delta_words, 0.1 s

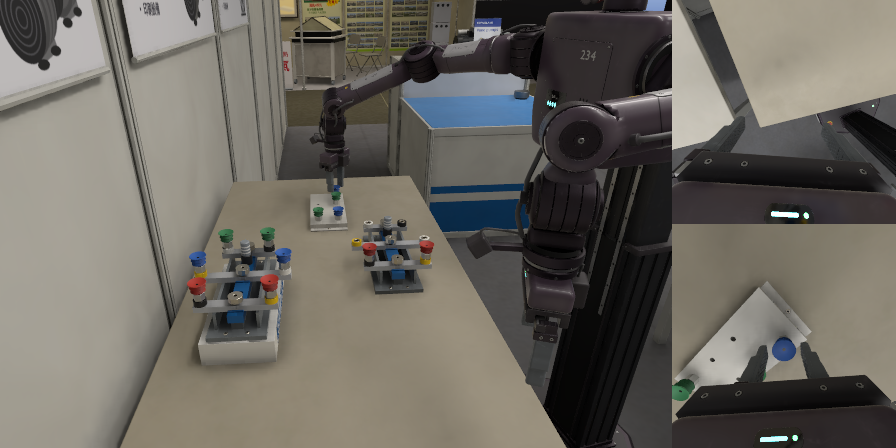R -12 552 1436, 0 100 0, 57 -1 82, 47. L 256 419 483, 0 100 0, 30 0 95, 110. Base. Camera 609, -1 44 90, 100 2 0

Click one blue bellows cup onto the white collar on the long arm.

R left 1 down 15 tipaway 0 L right 0
